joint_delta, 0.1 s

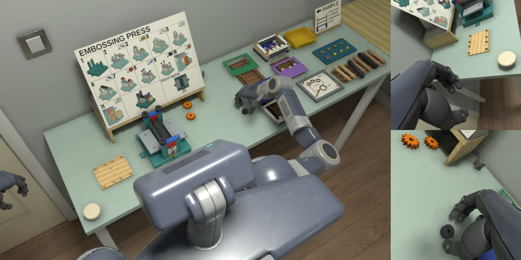R joints 77 65 -74 63 83 -62 -39, 519 -515 31, 1 0 -100, 97 26 1, 38, tips 14 20 125, 24 73 125, 6 73 125, -10 40 66, -21 39 59. L joints 72 85 -71 78 112 -85 -53, 482 356 202, 0 0 -100, -50 87 0, 33, tips 15 -23 124, 24 -71 126, 6 -71 126, -10 -40 66, -22 -39 59. Torso joints 528. Base. Camera -151 131 1124, 50 -30 -81, -52 -85 0

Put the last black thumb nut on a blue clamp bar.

R493491500484500502484500t500500500i500500500m500500500r500500500l500500500 L500500500500500500500501t500500500i501500500m500500500r500500500l500500500 B500500500
